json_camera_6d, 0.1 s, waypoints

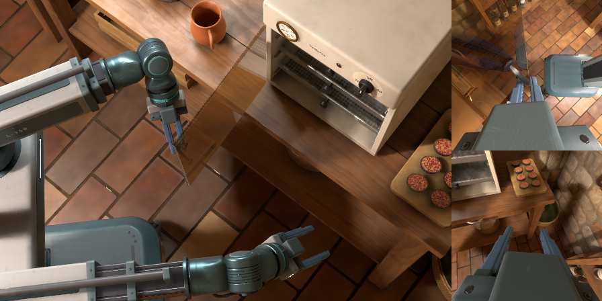R 186 191 1396, 65 -12 75, 50 81 -31, 50. L -108 -8 1523, 15 75 64, -97 22 -3, 11. Camera 1606, -6 -33 -94
{"right": {"position": [0.186, 0.191, 1.396], "rotation": [0.571, -0.580, -0.581, 0.504, 0.806, -0.311], "gripper": 0.050}, "left": {"position": [-0.108, -0.008, 1.523], "rotation": [0.162, 0.618, -0.769, -0.975, 0.221, -0.029], "gripper": 0.011}}

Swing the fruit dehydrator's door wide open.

{"right": {"position": [0.186, 0.191, 1.395], "rotation": [0.571, -0.580, -0.581, 0.503, 0.806, -0.311], "gripper": 0.050}, "left": {"position": [-0.143, -0.044, 1.537], "rotation": [0.022, 0.637, -0.770, -0.997, 0.074, 0.034], "gripper": 0.000}}
